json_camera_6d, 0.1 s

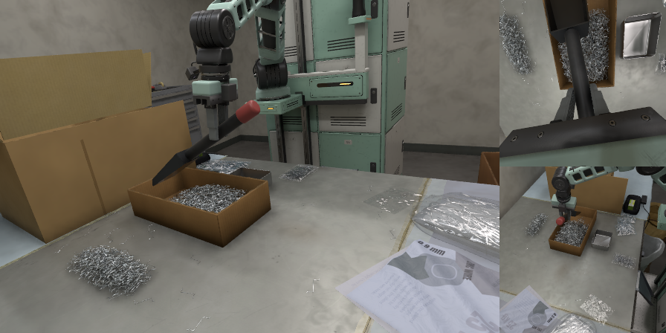R -73 -79 716, 2 94 35, 49 -31 81, 28. Camera 394, -13 -93 -33
{"arm": {"position": [-0.073, -0.079, 0.716], "rotation": [-0.870, -0.157, 0.467, 0.493, -0.313, 0.812], "gripper": 0.028}}

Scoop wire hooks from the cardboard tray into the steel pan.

{"arm": {"position": [-0.079, -0.084, 0.726], "rotation": [-0.810, -0.186, 0.556, 0.584, -0.332, 0.741], "gripper": 0.001}}
